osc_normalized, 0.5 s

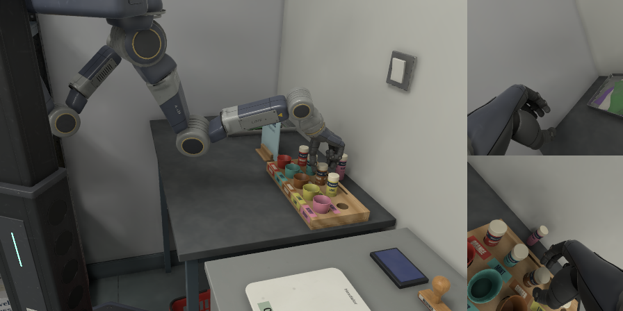R 314 -654 952, -4 -4 -100, 68 -73 0, 43, tips 15 17 124, 24 76 125, 6 76 125, -10 40 64, -21 39 58. L 567 -43 1111, 41 -21 -89, -91 -3 -41, 28, tips 15 -25 125, 21 -68 126, 4 -68 125, -12 -69 121, -27 -71 109. Base. Camera -696 -636 1451, 87 22 -44, 26 -97 3

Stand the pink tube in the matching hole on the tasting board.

[0.003, 0.000, 0.197, 0.000, 0.000, 0.000, 0.09, 0.000, 0.000, 0.000, 0.000, 0.000, 0.000, 0.000, 0.000, 0.000, 0.000, 0.000, 0.000, 0.000, -0.001, 0.013, 0.000, 0.000, 0.000, 0.000, 0.000, 0.000, 0.41, 0.000, 0.000, 0.000, 0.000, 0.000, 0.000, 0.000, 0.000, 0.000, 0.000, 0.000, 0.000, 0.000, 0.000, 0.000, 0.000, 0.000, 0.000]
